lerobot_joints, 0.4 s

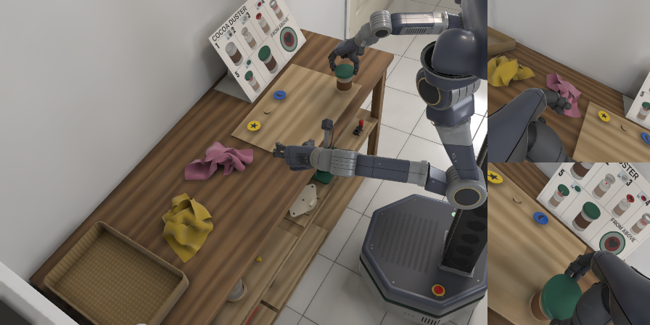R joints 94 30 -111 109 9 -65 33, 434 -234 909, -1 0 -100, 99 -11 -1, 65, tips 15 6 124, 24 87 126, 6 86 125, -10 43 56, -22 41 51. L joints -36 -20 48 107 55 -42 20, 459 207 973, 39 -72 -57, -88 -47 1, 85, tips 15 4 124, 24 -97 125, 6 -97 125, -10 -40 66, -22 -39 59. Torso joints 702. Base. Camera 76 1043 2053, 36 -52 -77, -90 -41 -15
{"right_j1.pos": 93.6, "right_j2.pos": 29.7, "right_j3.pos": -110.8, "right_j4.pos": 108.9, "right_j5.pos": 8.9, "right_j6.pos": -64.9, "right_j7.pos": 32.8, "right_grip.pos": 68, "right_thumb_x.pos": 15.2, "right_thumb_y.pos": 6.5, "right_thumb_z.pos": 124.3, "right_index_x.pos": 23.5, "right_index_y.pos": 86.6, "right_index_z.pos": 125.5, "right_middle_x.pos": 6.4, "right_middle_y.pos": 86.2, "right_middle_z.pos": 125.0, "right_ring_x.pos": -10.0, "right_ring_y.pos": 42.6, "right_ring_z.pos": 56.0, "right_little_x.pos": -21.7, "right_little_y.pos": 41.4, "right_little_z.pos": 51.0, "left_j1.pos": -35.6, "left_j2.pos": -19.6, "left_j3.pos": 48.1, "left_j4.pos": 106.8, "left_j5.pos": 55.3, "left_j6.pos": -41.6, "left_j7.pos": 20.3, "left_grip.pos": 89, "left_thumb_x.pos": 15.2, "left_thumb_y.pos": 3.7, "left_thumb_z.pos": 124.4, "left_index_x.pos": 23.9, "left_index_y.pos": -96.6, "left_index_z.pos": 125.5, "left_middle_x.pos": 5.9, "left_middle_y.pos": -96.9, "left_middle_z.pos": 124.9, "left_ring_x.pos": -9.8, "left_ring_y.pos": -40.5, "left_ring_z.pos": 66.0, "left_little_x.pos": -21.5, "left_little_y.pos": -39.0, "left_little_z.pos": 59.4, "t1.pos": 701.6, "forward.pos": 0.0, "left.pos": 0.0, "turn_left.pos": 0.0}

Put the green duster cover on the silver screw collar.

{"right_j1.pos": 94.1, "right_j2.pos": 29.8, "right_j3.pos": -111.6, "right_j4.pos": 108.4, "right_j5.pos": 8.6, "right_j6.pos": -64.1, "right_j7.pos": 33.1, "right_grip.pos": 52, "right_thumb_x.pos": 16.1, "right_thumb_y.pos": 19.5, "right_thumb_z.pos": 124.5, "right_index_x.pos": 22.9, "right_index_y.pos": 80.2, "right_index_z.pos": 125.5, "right_middle_x.pos": 6.4, "right_middle_y.pos": 79.0, "right_middle_z.pos": 124.2, "right_ring_x.pos": -10.4, "right_ring_y.pos": 42.1, "right_ring_z.pos": 56.4, "right_little_x.pos": -21.1, "right_little_y.pos": 40.5, "right_little_z.pos": 51.9, "left_j1.pos": -35.6, "left_j2.pos": -19.6, "left_j3.pos": 48.1, "left_j4.pos": 106.8, "left_j5.pos": 55.2, "left_j6.pos": -41.6, "left_j7.pos": 20.3, "left_grip.pos": 89, "left_thumb_x.pos": 15.3, "left_thumb_y.pos": 3.6, "left_thumb_z.pos": 124.4, "left_index_x.pos": 24.0, "left_index_y.pos": -96.3, "left_index_z.pos": 125.4, "left_middle_x.pos": 5.9, "left_middle_y.pos": -97.0, "left_middle_z.pos": 124.9, "left_ring_x.pos": -9.9, "left_ring_y.pos": -40.4, "left_ring_z.pos": 65.4, "left_little_x.pos": -21.3, "left_little_y.pos": -39.1, "left_little_z.pos": 59.5, "t1.pos": 701.4, "forward.pos": -0.2, "left.pos": 0.0, "turn_left.pos": 0.0}
